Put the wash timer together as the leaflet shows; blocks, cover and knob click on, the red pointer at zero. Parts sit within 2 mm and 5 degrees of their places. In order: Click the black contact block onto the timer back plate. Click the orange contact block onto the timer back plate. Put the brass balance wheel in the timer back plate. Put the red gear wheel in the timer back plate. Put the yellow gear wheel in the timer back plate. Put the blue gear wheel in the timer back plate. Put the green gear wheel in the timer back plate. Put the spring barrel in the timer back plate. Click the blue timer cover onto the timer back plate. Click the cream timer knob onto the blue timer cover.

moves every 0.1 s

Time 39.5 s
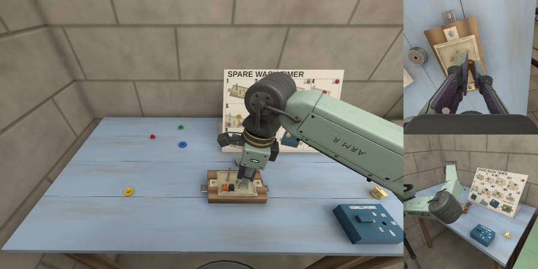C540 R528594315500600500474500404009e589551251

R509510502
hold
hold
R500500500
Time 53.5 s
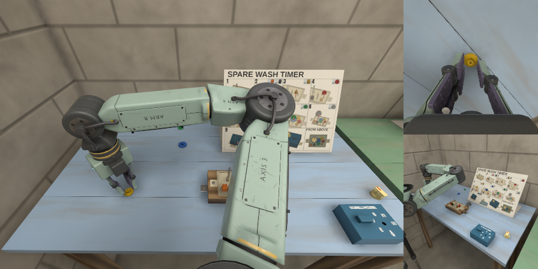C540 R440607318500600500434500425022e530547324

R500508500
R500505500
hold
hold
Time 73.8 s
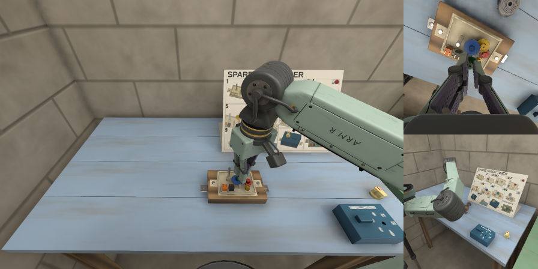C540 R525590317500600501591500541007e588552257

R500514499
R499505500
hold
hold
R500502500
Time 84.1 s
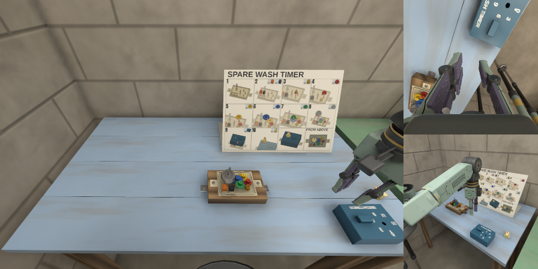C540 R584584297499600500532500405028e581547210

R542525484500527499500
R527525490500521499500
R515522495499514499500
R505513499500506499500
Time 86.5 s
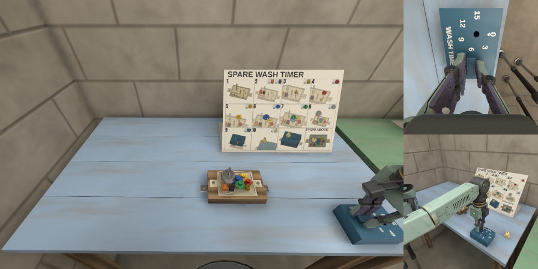C540 R597601292500600500501500400015e581555204

hold
hold
hold
R499493500500502500500
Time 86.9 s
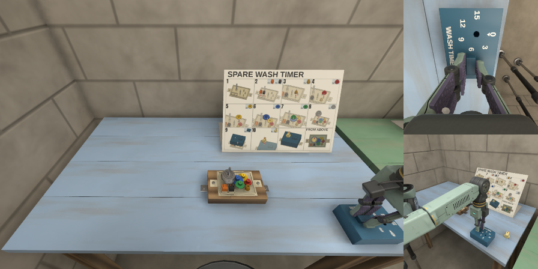C540 R597601292500600500500500400015e581555204

R499486501500505500500
R496479502500512500500e496482503
R493475503500520500500e494477503
R487473505500529500500e492473504
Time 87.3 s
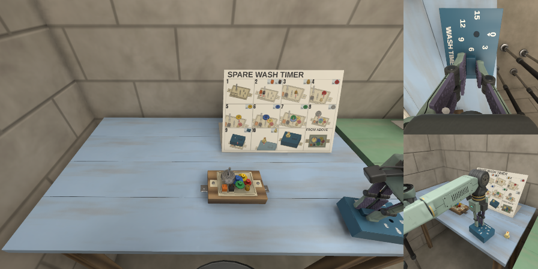C540 R595593293500600500479500402015e580549205

R482472507500537500500e491473506
R477475510500541501500e497484509
R473478511500545501500e503495511
R471482512500546501500e504496512
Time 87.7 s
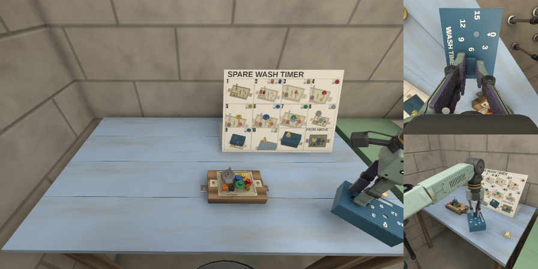C540 R585582297500600500428500431015e578542209

R470484512500546500500e503495514
R468486513500545500500e505497516
R467488513500546500500e507500518
R467490513500546501500e507500520
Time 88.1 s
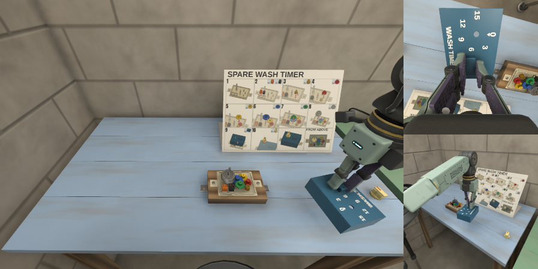C540 R572577303501600500401501487015e580540215

R467491514500547501500e507500521
R467492514500546501500e505497522
R467494513500545500500e506499523
R467496513500545500500e505499525
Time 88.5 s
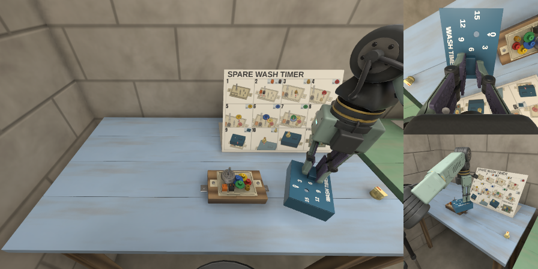C540 R559574308501600500413500549015e582539224

R466496514500547501500e504498527
R466497514500547501500e502495527
R466498514500546500500e502496528
R465499514500543500500e498490526
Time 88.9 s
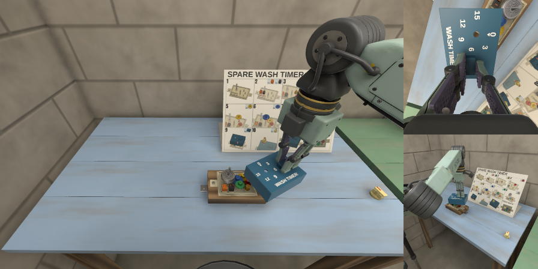C540 R545573314500600500461500592015e583537235

R466500514500537501500e496490525
R466502514500530501500e496491526
R468506513501522501500e500500529
R476515510501513500500e502505523
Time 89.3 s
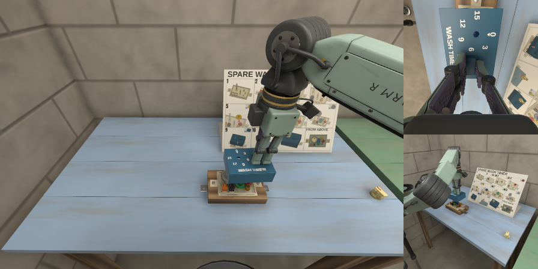C540 R531575319500600500498500600015e582534246

R485524506500506500500
R493528503
R497524501
R499514500
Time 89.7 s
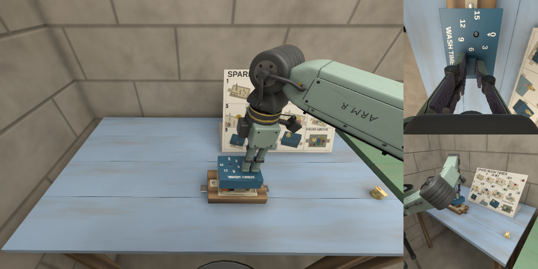C540 R528585320500600500501500600015e583537250

R500505500
hold
hold
R500501500
R500503500
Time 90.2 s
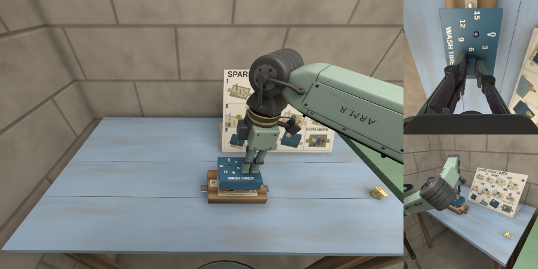C540 R528585321500600500501500600015e583537250

R500505500
R500506500
R500507500
R500509500
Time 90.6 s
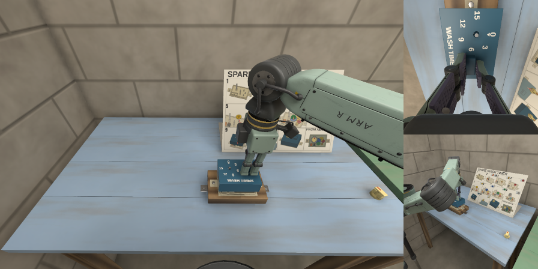C540 R528588321500600500501500600015e584538250

R500511500
R500511500
R500510500
R500508500
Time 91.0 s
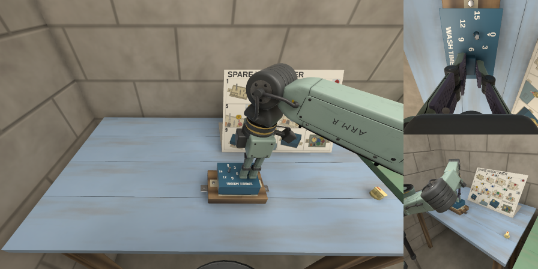C540 R529592321500600500501500600015e584539250

R500511500
R501514500
R501514500
R500509500
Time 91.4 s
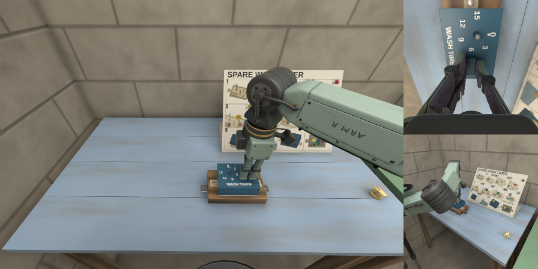C540 R529593321500600500501500600015e585540250

R500504500
R500498500
R500497500
hold
hold
